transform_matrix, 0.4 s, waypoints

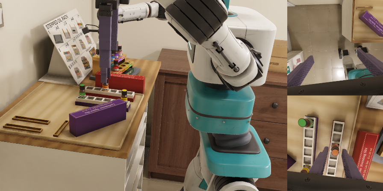R 447 -293 91, 1 0 -100, -14 -99 0, 40. L 370 239 368, 0 0 -100, 0 -100 0, 128. Base. Camera 267 1065 631, 1 -91 -41, -100 -4 6
right matrix: 0.991 -0.136 0.008 0.447 -0.136 -0.991 0.000 -0.293 0.008 -0.001 -1.000 0.091; gripper: 0.040
left matrix: 1.000 0.002 0.001 0.370 0.002 -1.000 -0.001 0.239 0.001 0.001 -1.000 0.368; gripper: 0.128
base: 0.000 0.000 0.000

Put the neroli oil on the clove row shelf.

right matrix: 0.991 -0.136 0.011 0.447 -0.136 -0.991 0.000 -0.293 0.011 -0.001 -1.000 0.079; gripper: 0.009
